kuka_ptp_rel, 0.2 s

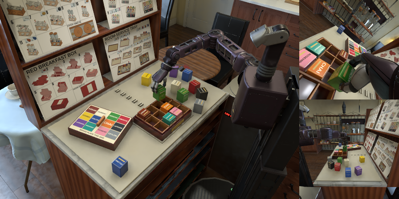R joints 98 57 -106 105 100 -44 -14, 501 -152 164, 0 -1 -100, 55 84 -1, 47, tips 13 9 104, 19 68 105, 5 68 105, -8 35 47, -18 35 43. Torso joints 738. Base. Camera 277 918 994, 19 -74 -64, -96 -28 3

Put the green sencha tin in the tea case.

PTP_REL {A1 -1.45, A2 -1.53, A3 1.26, A4 -1.43, A5 3.63, A6 -1.16, A7 -7.02}
GRIP(32.1)
